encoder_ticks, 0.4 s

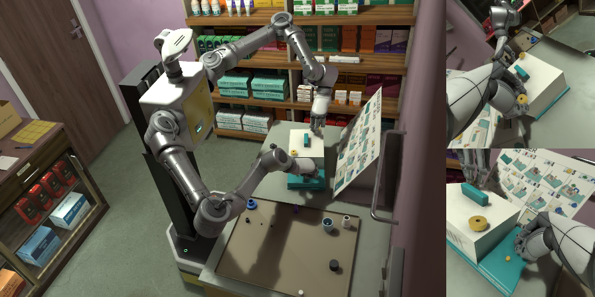R joints 57 51 -79 123 28 -50 81, 566 -26 59, -5 29 -96, 90 43 9, 0, tips 18 46 132, 26 60 136, 6 56 131, -11 44 70. L joints 82 71 -86 113 122 -47 -48, 564 199 129, -1 0 -100, 3 100 0, 24, tips 15 -29 134, 26 -69 135, 7 -70 135, -11 -43 71. Torso joints 665. Base. Camera 832 -1060 1168, -39 65 -65, 91 38 -18
2702,2631,1147,3451,2364,1483,2967,0,18,46,132,26,60,136,6,56,131,-11,44,70,2982,2858,1072,3334,3432,1515,1504,24,15,-29,134,26,-69,135,7,-70,135,-11,-43,71,665,0,0,2048

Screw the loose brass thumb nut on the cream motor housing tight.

2692,2627,1143,3442,2361,1488,2967,3,17,41,134,26,60,135,7,61,135,-11,44,70,2957,2796,1133,3231,3518,1337,1256,12,16,-41,132,25,-66,135,7,-66,134,-11,-43,68,665,0,0,2048
